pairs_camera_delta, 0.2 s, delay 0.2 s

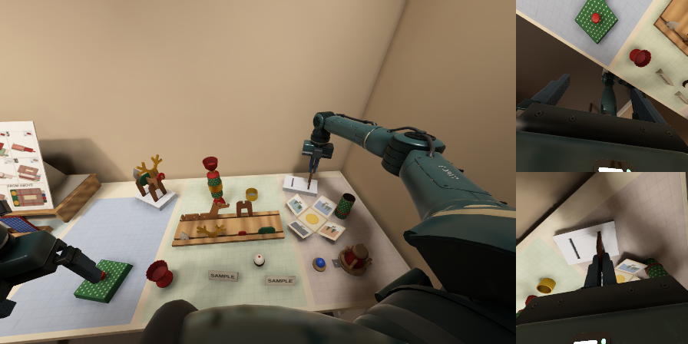R 231 -10 731, -2 83 56, 96 17 -21, 5. L -351 202 293, 0 78 63, 92 -25 31, 110. Base. Head -24 39. Camera 560, 0 -78 -63

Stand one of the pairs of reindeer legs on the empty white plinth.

R: position x=+0 y=+3 z=+4 rotation rx=+1.0 ry=+0.3 rz=-0.4 grip=-5 | L: position x=+0 y=+0 z=+0 | base forward=+0 left=+0 turn_left=+0.0 | head pan=+0.1 tilt=+0.0
